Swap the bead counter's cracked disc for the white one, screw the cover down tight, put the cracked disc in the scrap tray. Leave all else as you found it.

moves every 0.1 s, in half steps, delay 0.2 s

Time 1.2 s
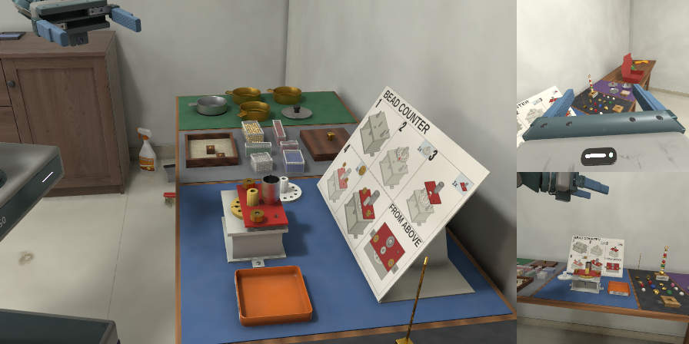C529 R441546434568507427426502432110e321508488

hold
R506506500512502492500
R514516501529504482494
R523528501550506469500
R528538502566510460496
R534544505576516453500
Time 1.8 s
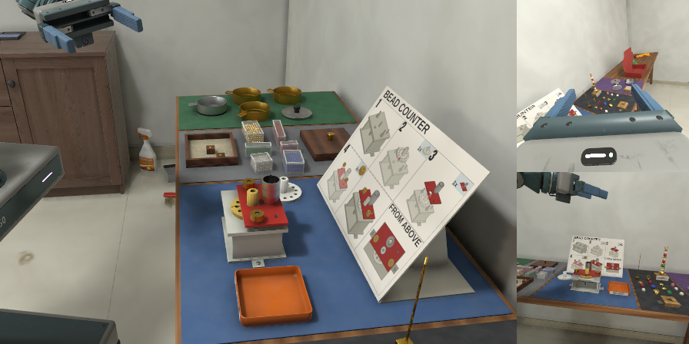C529 R444549434567513427426524437104e323507486

R538548503582520451496
R539550505585526448500
R537548505585530448496
R538548506583534449500
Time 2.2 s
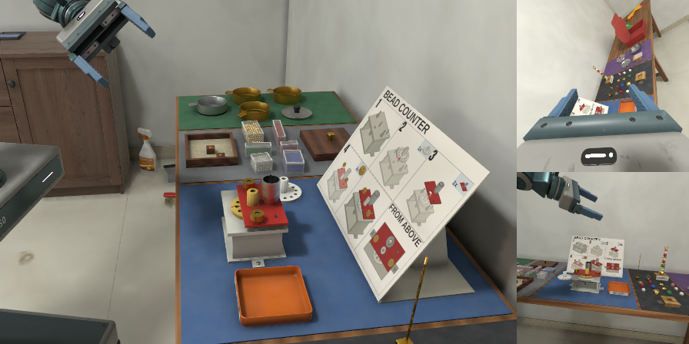C529 R452559435564532430441579482092e332506483

R538548503582540451495
R539550505580544452500
R538548506579548453496
R535548506577550457500
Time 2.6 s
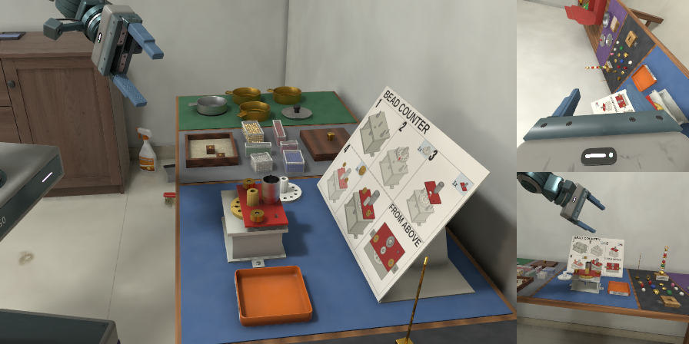C529 R459568436559547435470588537087e343505480

R535548506576554459496
R537548505574560460500
R537548505573564461496
R537546505570566464500
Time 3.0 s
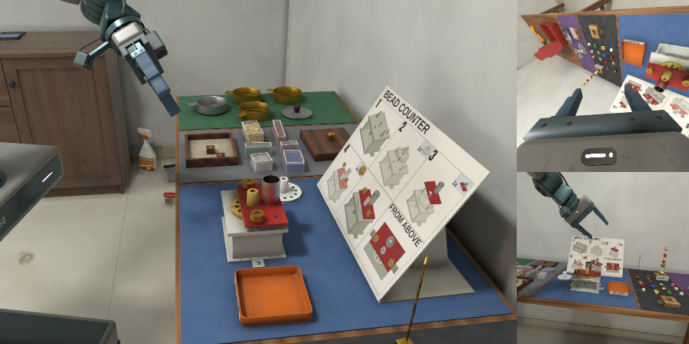C529 R467579437551565444524552582075e354506478

R538546506567570467496
R536546508565574468500
R536548508562576471496
R535546506559578473500
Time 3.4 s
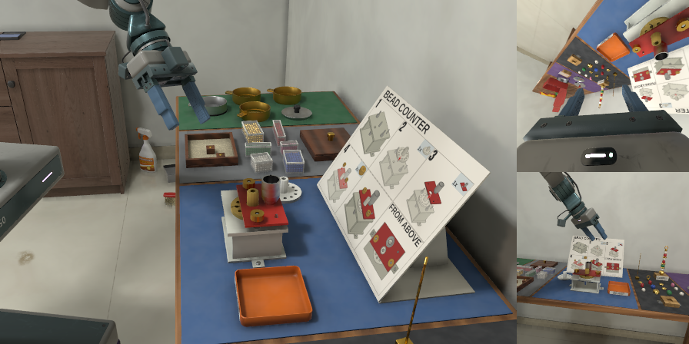C529 R474588438543577452567508574071e367509474

R535546506557582476495
R536546508555584480500
R535546509553586482496
R535546506549590486500
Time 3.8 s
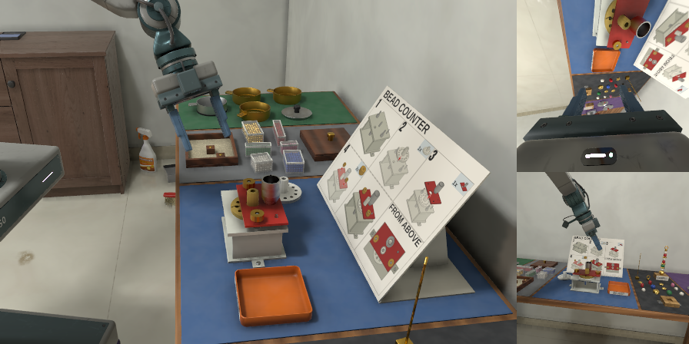C529 R482598440531589465595472513058e380514472

R534546507546592488496e565538482
R536546508543592491500
R535544506541594495496
R535544506538596498500
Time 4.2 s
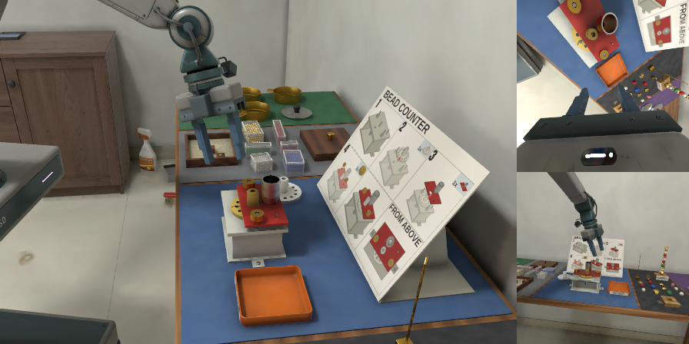C529 R488607441521595476582470452054e393522469

R535544509534598502496
R534544507530596503500
R532540509525592507500
R528534507521580508500
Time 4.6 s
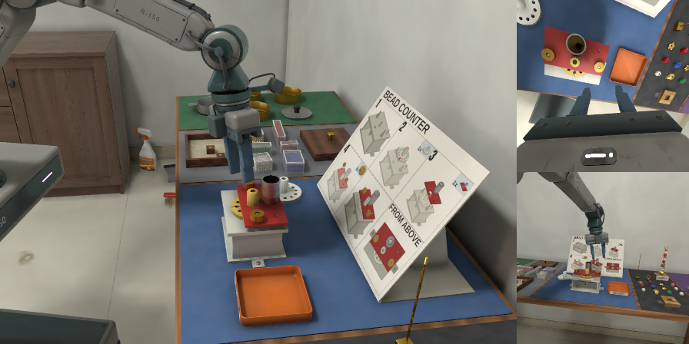C529 R496617443507599491523490403046e407533468

R522528504516566509500
R514518504511542506500e531538510
R507508502504520502497
R501500501500504500497
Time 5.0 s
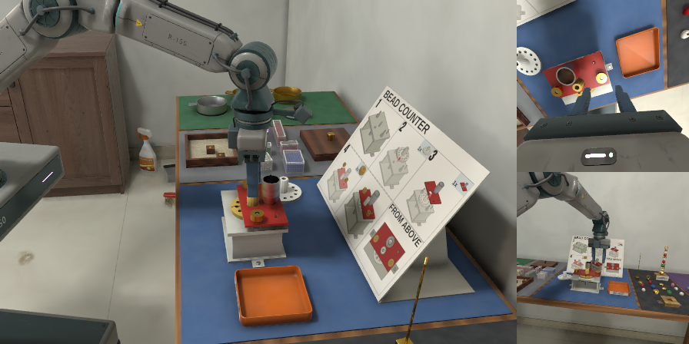C529 R500622444500600500485500401046e416544467

hold
hold
hold
hold
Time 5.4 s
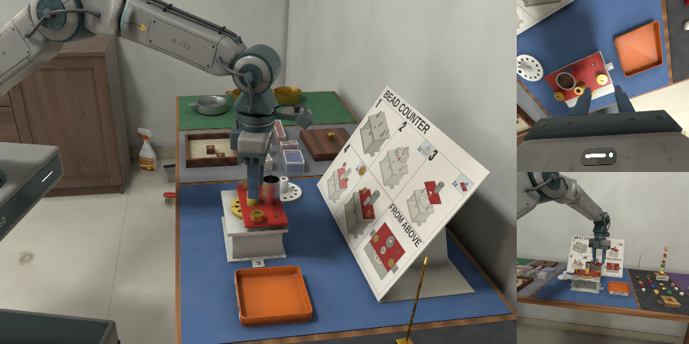C529 R500622444500600500483500401043e417545468

R500500500
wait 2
R500512500
R503524500
R504544502501500501500
R504558502
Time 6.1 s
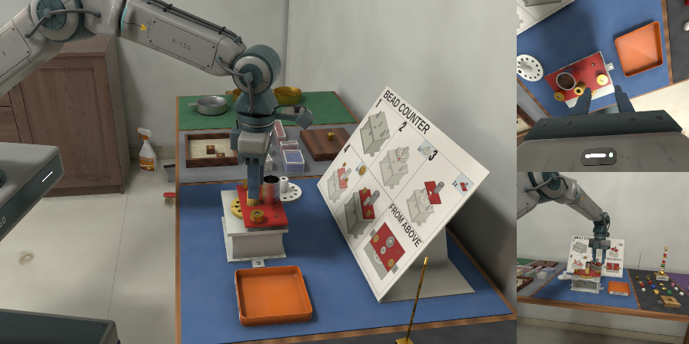C529 R500623444500600500483500401043e417546468

R503562500e519526512
R501552499
R501536501
R500522500500500500500
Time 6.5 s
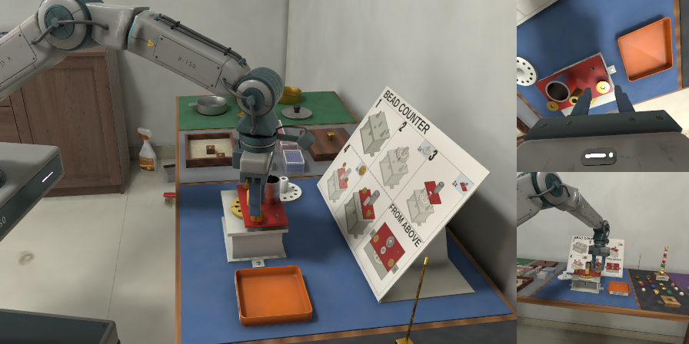C529 R501634444499600501483500401043e421550470

R499510499
hold
R500500500
R500500500500500500472
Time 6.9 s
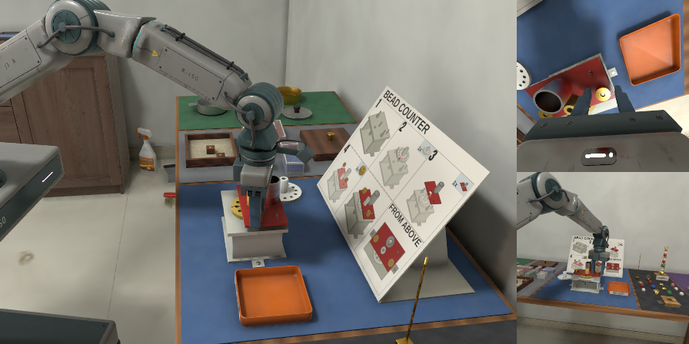C529 R501638444499600501483500401043e421551470

hold
hold
hold
hold
hold
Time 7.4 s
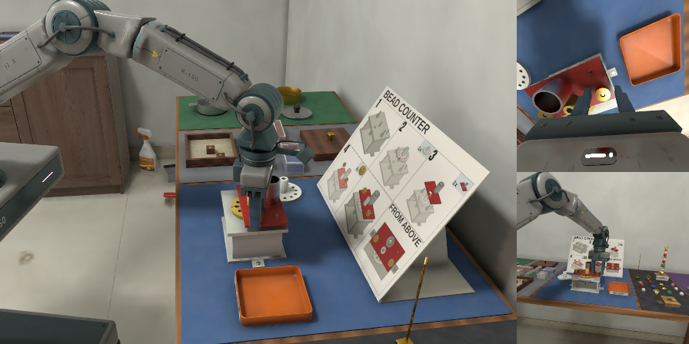C529 R501638444499600501483500401026e421552470

hold
hold
R500500500500454500500
R500500500500410500500
R500500500500386500500
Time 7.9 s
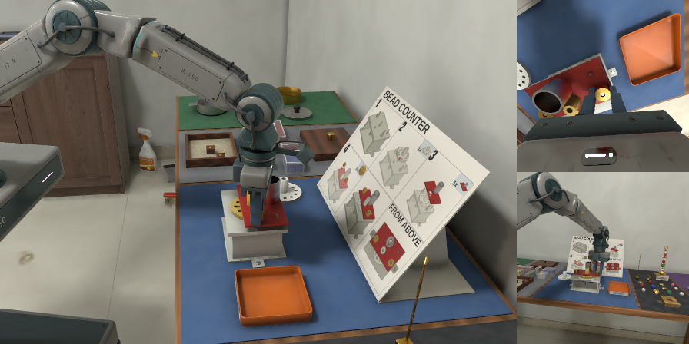C529 R501638444499600501493500400025e421551469

R500500500500386500500
R500500500500384500500
R500500500500384500500
R500500500500384500500
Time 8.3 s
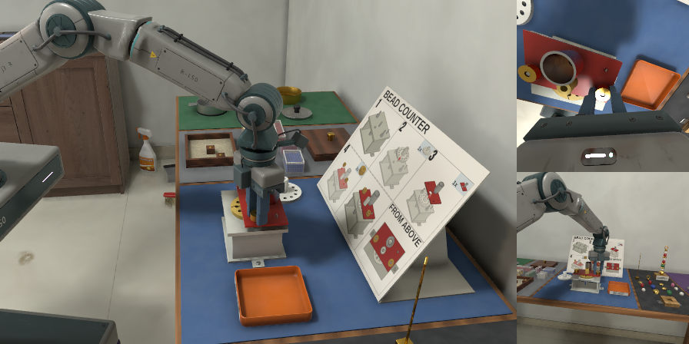C529 R501638444499600500567501426025e420551465

R500500500500384500500
R500500500500384500500
R500500500501384501500e492504467
R500500500501384501500
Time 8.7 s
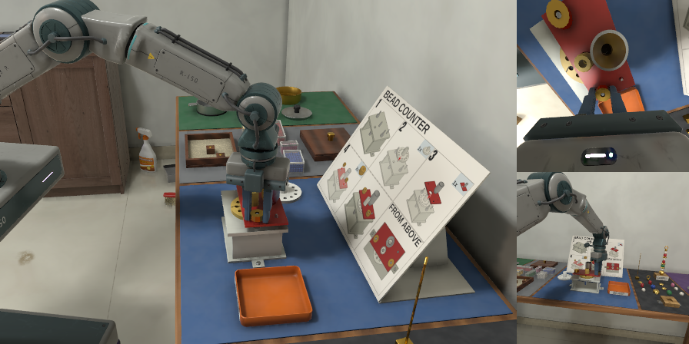C529 R501638444499600500600501498025e419551460

R499500501501384501500
R499500501501386501500
R499500501501386501500
R499500501501384501500
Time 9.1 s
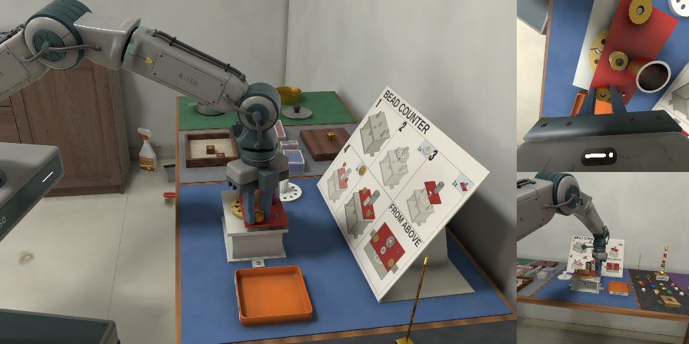C529 R501638444499600500563500578025e418551454

R499500501500384500500
R499500501500384500500
R499500501500384500500
R499500501501384501500e496514471
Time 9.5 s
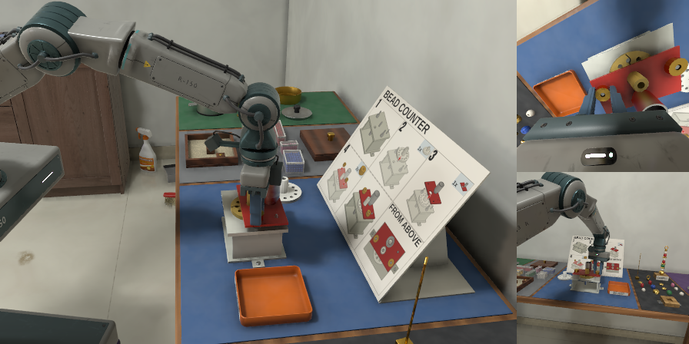C529 R501638444499600500487500599025e417553450

R499500501501384501500
R500500500500384500500
R500500500500384500500
R499500501500384500500
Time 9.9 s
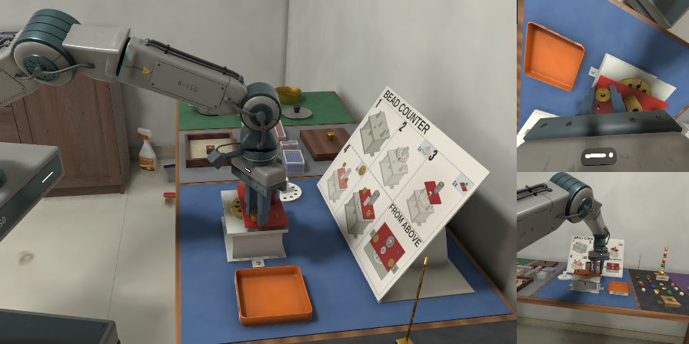C529 R501638444499600500425499566025e416555444

R499500501500384500500
R499498501501384501500
R499498501501384501500e499520474
R499498501501384501500
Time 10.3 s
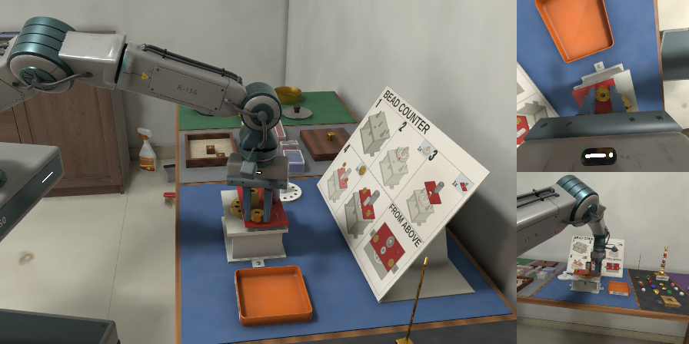C529 R501638444499600500402499481025e416557441

R500498500500386500500
R500496500500386500500
R500496503501384501500
R500496503500384500500
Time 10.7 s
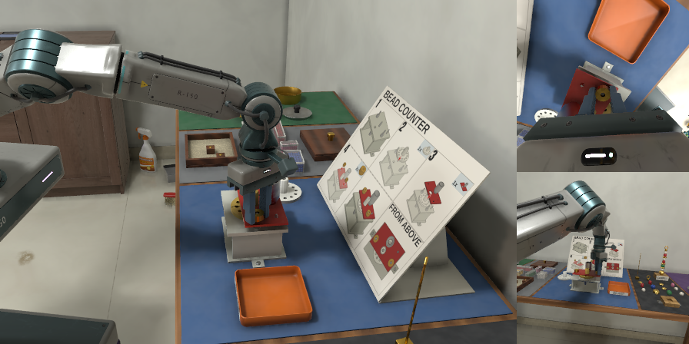C529 R501638444499600500437500422025e415561436

R501496501500392500500
R501496501500428500500e499516487
hold
hold
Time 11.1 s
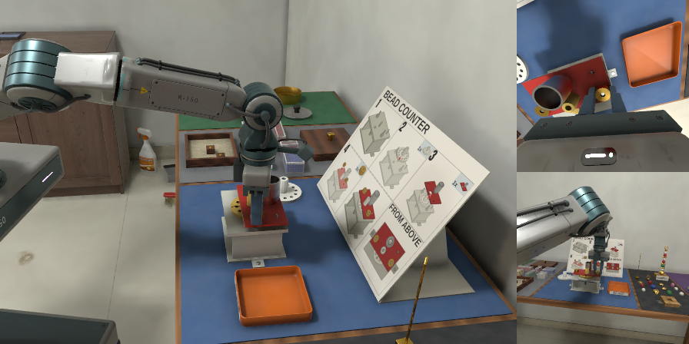C529 R501638444499600500502500400025e415564433

hold
R500496500500500500512
hold
hold
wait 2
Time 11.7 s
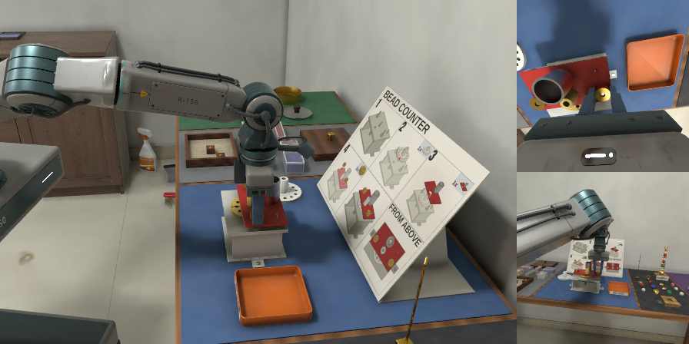C529 R501638444499600500505500400025e415564433

hold
R500502500500526500500
R499500501500568500500
R499500501500602500500
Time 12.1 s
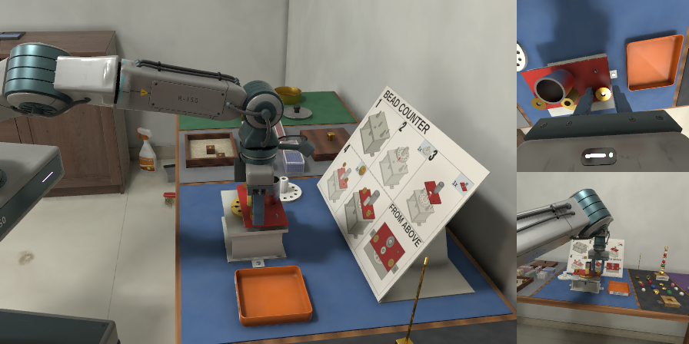C529 R501637444499600500493500400037e415564433

R500500500500614500500
R500500500500616500500
R500500500500616500500
R500500500500616500500
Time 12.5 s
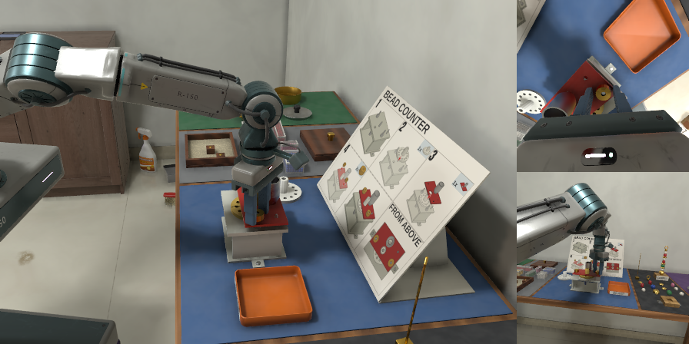C529 R501637444499600500431500427037e415560437

R500500500500614500500e502490514
R500500500500614500500
R500498500500616500500
R500498500500616500500
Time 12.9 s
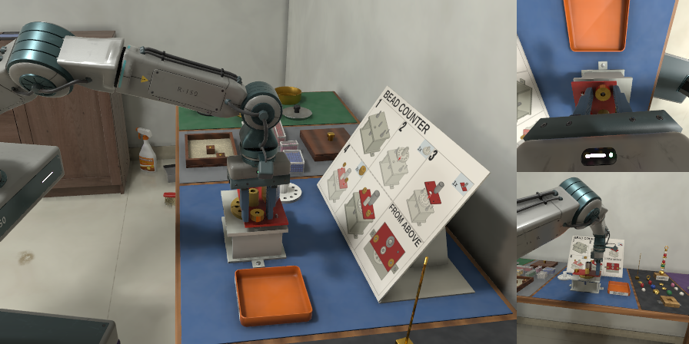C529 R501637444499600501400499499037e416558440

R500500500500616500500
R500500500500616500500
R500500500500616500500
R500500500500614500500e503492519
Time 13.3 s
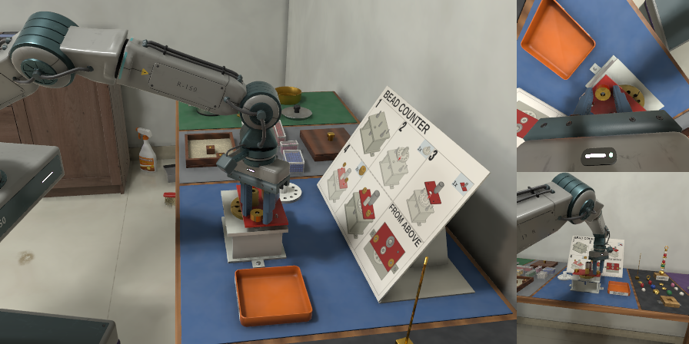C529 R501637444499600501439499579037e416555445

R500500500500614500500
R499500499501616501500
R499500501501616501500
R500500500500616500500
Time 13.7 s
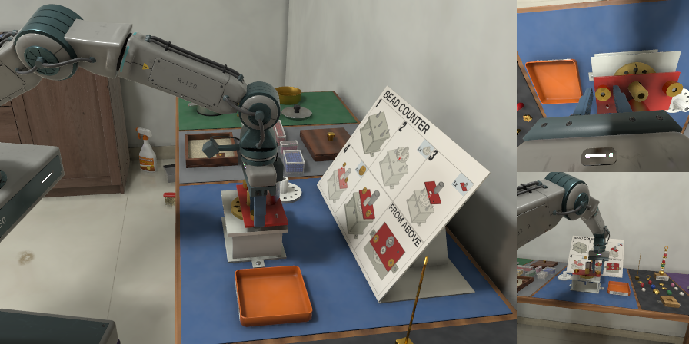C529 R501638444499600501515499599037e417553449

R500500500500616500500
R500500500500616500500
R500500500500616500500
R500500500499614501500e506498522
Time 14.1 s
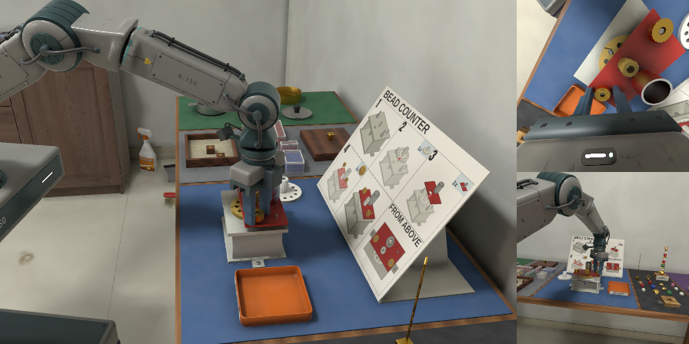C529 R501638444499600501576500565037e418551455

R500500500500614500500
R499502499500616500500
R499500501500616500500
R500500500500616500500
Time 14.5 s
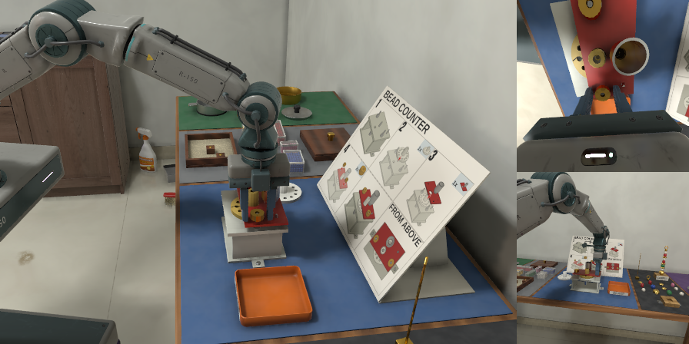C529 R500638444499600501599501490037e419551460

R501500499500616500500
R500500500500614500500
R500500500500614500500
R500500500500616500500
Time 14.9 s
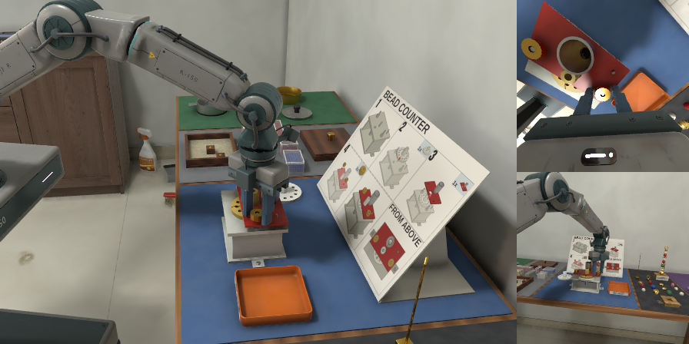C529 R501638444499600501561501421037e420551465

R500500500500616500500e505504520
R499500501499590501500
R499500499499548501500
R500500500500514500500
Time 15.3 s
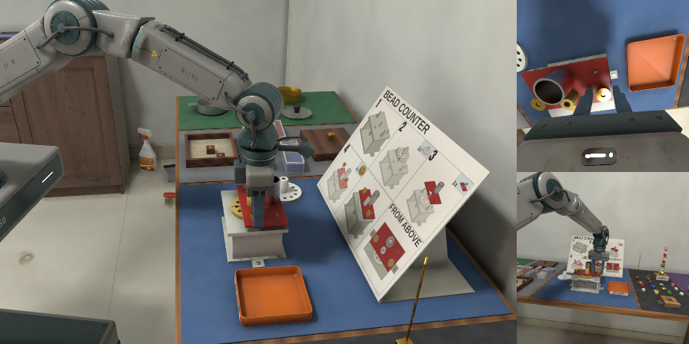C529 R500638444499600500486500401037e421551470

hold
R499500499500500500478
hold
hold
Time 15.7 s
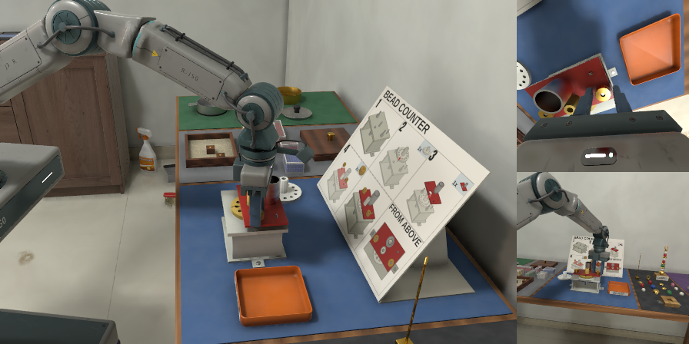C529 R500638444499600501483500401026e421552470

hold
R500500500500474500500
R500500500500432500500
R500500500500398500500
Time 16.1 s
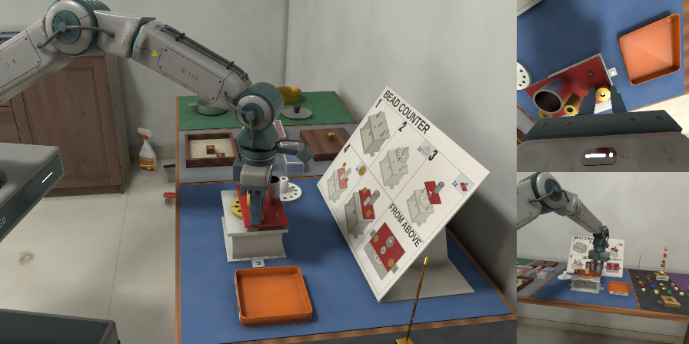C529 R500638444499600500495500400026e421552470

R500500500500386500500
R500500500500384500500
R500500500500384500500
R500500500500384500500
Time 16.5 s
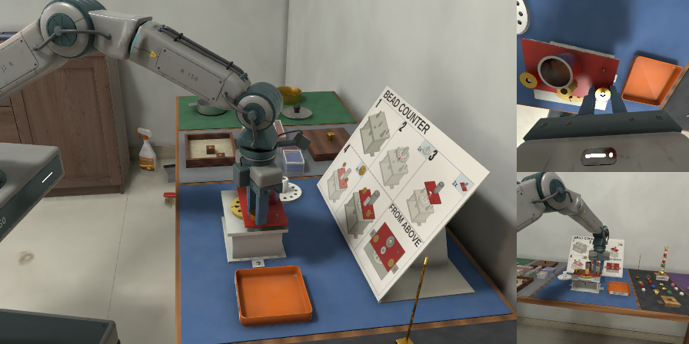C529 R500638444499600500560501420026e420551465

R500500500500386500500
R500500500500386500500e493500468
R500500500500384500500
R500500500501384499500
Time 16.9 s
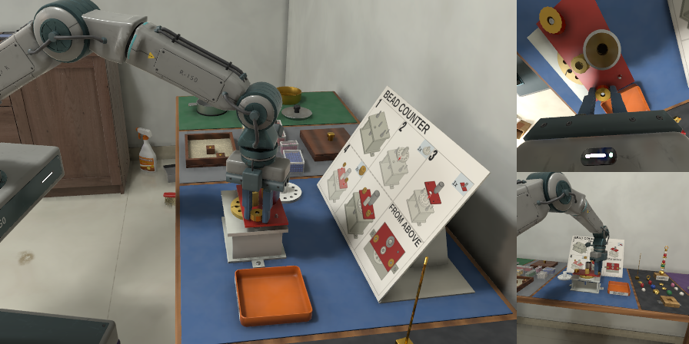C529 R501638444499600500599501487026e419551460

R500500500501384501500
R499500501501384501500
R499500501500384500500
R499500501500384500500
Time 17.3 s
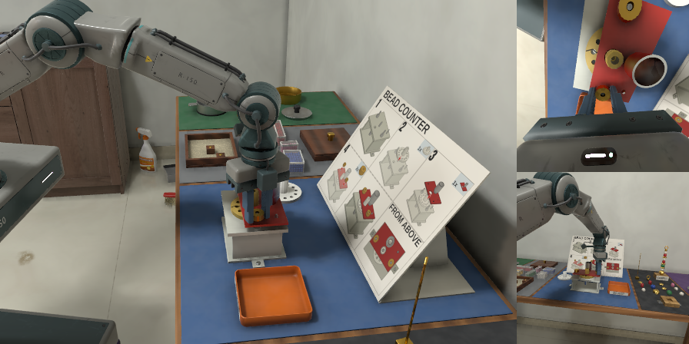C529 R501638444499600500570500571026e418551455

R500500500500384500500
R500500500501384501500
R500500500501386501500e496514469
R500500500500386500500
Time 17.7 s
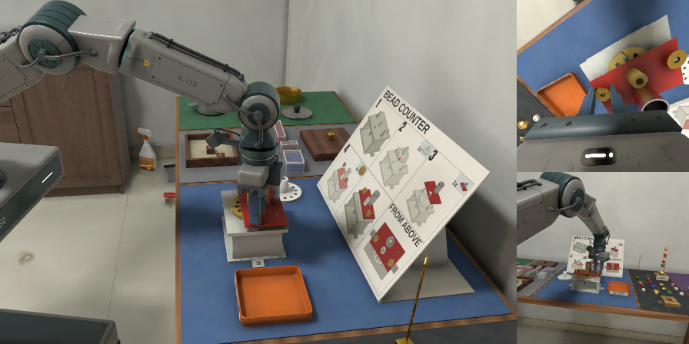C529 R501638444499600500497500600026e417553450

R500500500500384500500
R500500500500384500500
R500500500500384500500
R500500500500384500500
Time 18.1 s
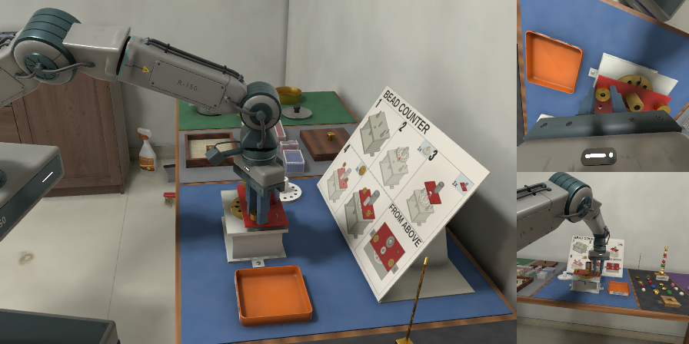C529 R501638444499600500432499574026e416555445

R500500500500384500500
R500498500500384500500
R500498500500384500500e496518474
R500498500500384500500
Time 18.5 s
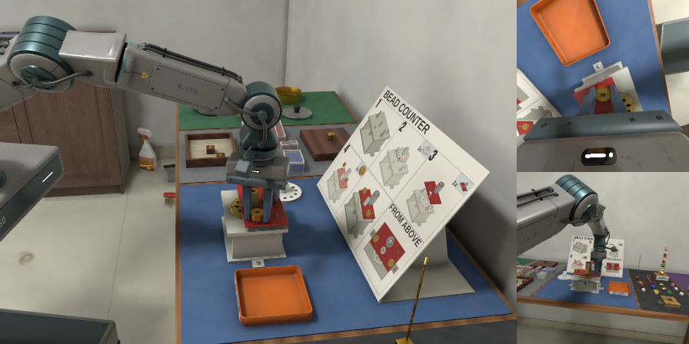C529 R501637444499600500400499502026e416557441

R500496500500386500500
R500496500500386500500
R500496500500384500500
R500496500500384500500
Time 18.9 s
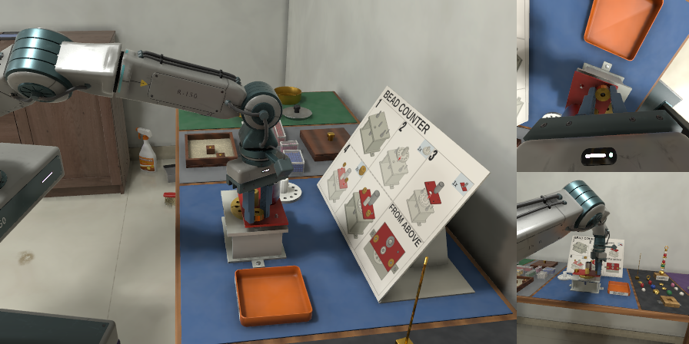C529 R501637444499600500430500429026e415560437

R500494500500384500500
R500494500500408500500
R500494500500452500500
R500494500500486500500
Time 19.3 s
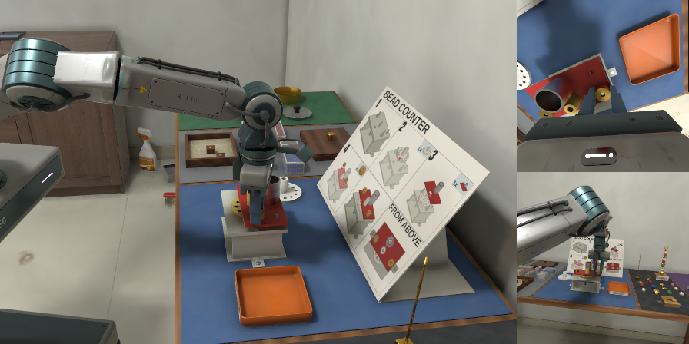C529 R501637444499600500503500400026e415563434

hold
hold
R500494500500500500511
Re502504496
